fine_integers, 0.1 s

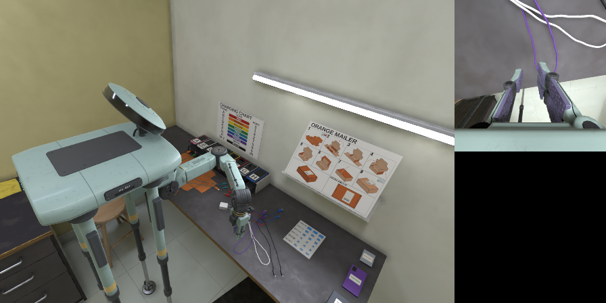R 419 -334 835, 0 -1 -100, -20 -98 1, 28. Base. Camera -204 -777 1808, 63 56 -55, 70 -71 8
41875,-33351,83508,31171,-3143,26,2758,0,0,0

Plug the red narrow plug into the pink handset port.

43663,-30991,83508,31214,3552,101,2761,2,1,-1
